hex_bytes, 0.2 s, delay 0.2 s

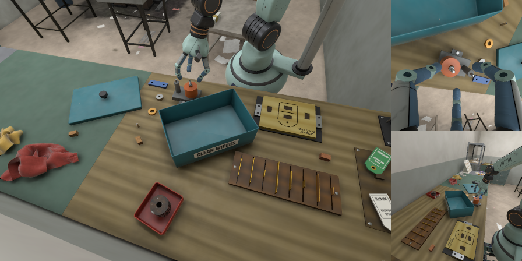R -53 490 574, -27 95 -17, -87 -17 46, 67, tips 0 -41 146, 36 21 147, -36 20 146. Base. Camera 619, -5 84 54, 100 6 0

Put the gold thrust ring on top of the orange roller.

8008008008008008007898007A082184D82E8197B483281A800800800
